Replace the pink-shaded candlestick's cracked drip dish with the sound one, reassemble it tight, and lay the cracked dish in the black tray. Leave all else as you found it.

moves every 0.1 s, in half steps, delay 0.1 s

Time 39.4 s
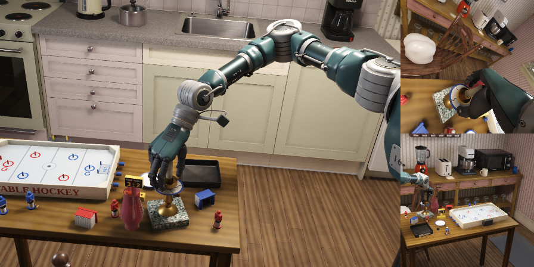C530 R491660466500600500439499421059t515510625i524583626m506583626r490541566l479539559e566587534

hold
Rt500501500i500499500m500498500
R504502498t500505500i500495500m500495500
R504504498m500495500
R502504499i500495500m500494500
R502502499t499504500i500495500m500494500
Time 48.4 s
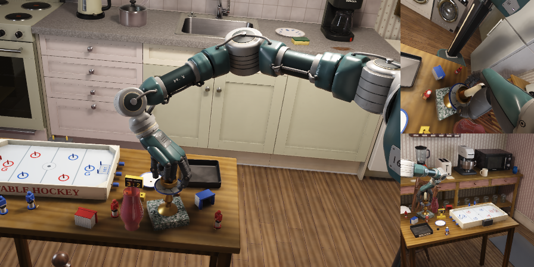C530 R491660466500600501586500449059t515510625i523584626m506584626r490540566l478539559e535588506

R504498500499616503500
R504498498499614503500
R504498498499612503500
R504498498499610503500
R504498498497600504500
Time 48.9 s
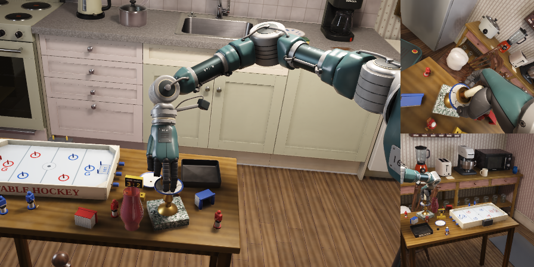C530 R491660466501600501489501401059t515510625i523584626m506584626r490540566l478539559e557587528

R504498496497586504500
R504496496499566503500
R504496496499546503500
R503498496500526500500
R503500496500510500500
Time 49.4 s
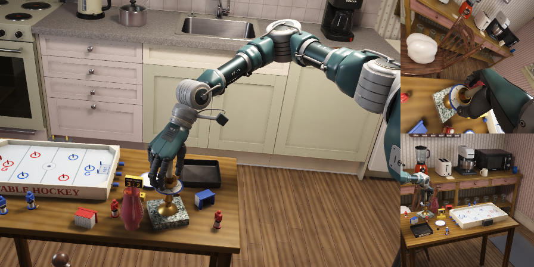C530 R491660466500600500439500420059t515510625i523584626m506584626r490540566l478539559e565587534

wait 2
Rm500499500
Rt500504500i500496500m500495500
R502502499
Rt500504500i500495500m500495500
Rt500504500i500495500m500494500
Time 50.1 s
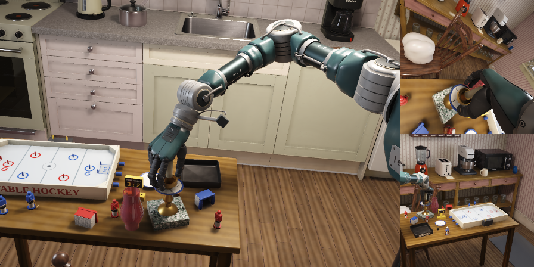C530 R491661466500600500439500421052t515513625i523581626m506580626r490540566l478539559e565587534

Rt500504500i500495500m500494500
Rt500504500i500494500m500494500
Rt500504500i500494500m500494500
Rt500499500i500494500m500494500
R504500498500492500500i500494500m500499500
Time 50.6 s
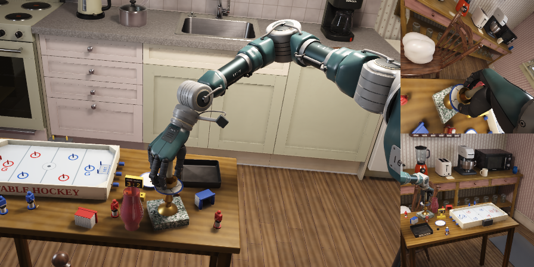C530 R491661466500600500439500421041t515516625i523573626m506572626r490540566l478539559e565587534

R504502498500482500500t500502499i500498499m500498499
R504504500502464499500t501519497i499492498m500491497r500500498l501500499
R505506502502444499500t502533491i498485496m500484494r500500497l501500497
R504506500502426499500t503540486i498480494m500480492
R504506500502412499500i498481494r500500497
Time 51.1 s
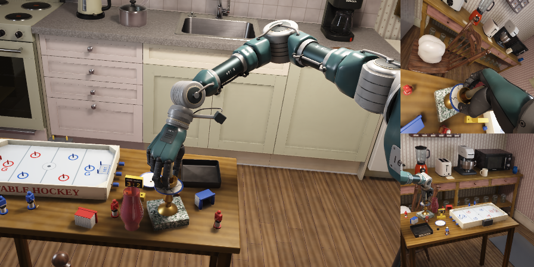C530 R491661466500600501461501408037t516519624i523570625m506570625r490540564l479539558e562587532

R504506500502404499500t503539486i498480494m499479492r500500497l500500498
R505506502500402500500t503539486l500500498
R505506502502402499500r500500497l500501498
R505506502502402499500
R505504502502402499500r499500497l500501498
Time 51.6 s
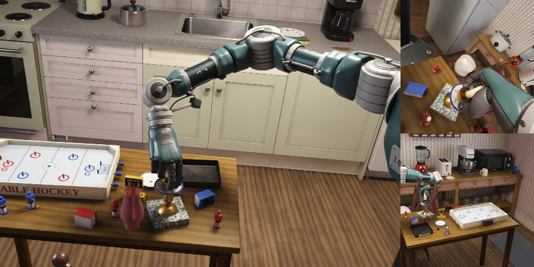C530 R491661466499600499542500409035t516519624i525569625m505570625r491540560l479540554e547590521

R505504502502402499500
R504504503504402500500
R504504503504402500500r500501499l500501498
R503504501502400499500
R501504502502400499500
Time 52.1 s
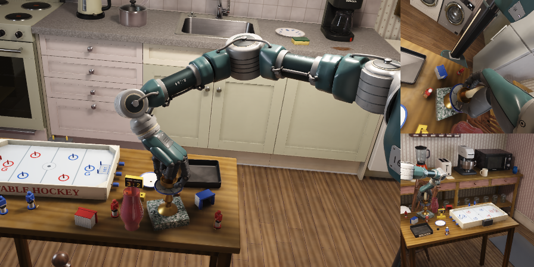C530 R492661466499600498597500475035t517519624i525569625m505569625r490540558l478541552e535591506

R501504502503402501500r500501499
R501504502503402501500
R501502502503402501500
R500502500503402501500r500502499
R500504500503402501500
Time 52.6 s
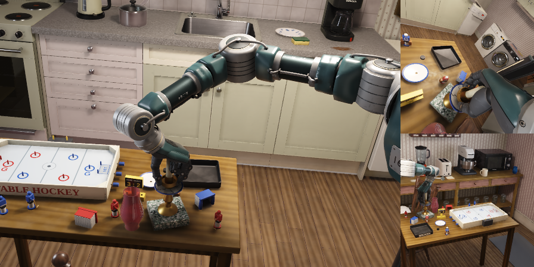C530 R491661467501600498581500559035t517519624i525569625m505569625r490541556l478542551e531589499

R499504498500400500500
R499502498500400500500
R499502498501402502500
R501502497501402502500
R500502496501402502500
